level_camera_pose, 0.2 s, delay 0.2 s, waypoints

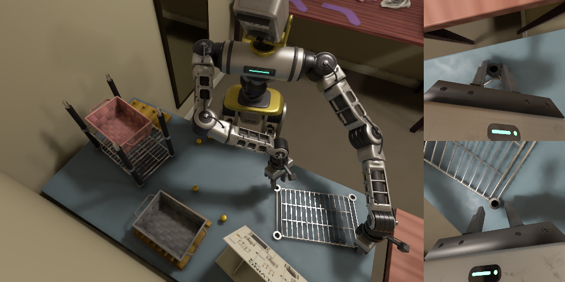R 260 924 419, 15 97 -21, -81 0 -59, 44. L 547 968 170, 15 97 -21, -80 0 -60, 30. Base. Camera 986, -2 82 57, 100 2 0
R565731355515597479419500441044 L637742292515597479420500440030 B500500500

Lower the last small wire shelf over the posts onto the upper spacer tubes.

R565734355 L637742292516596478420500441022
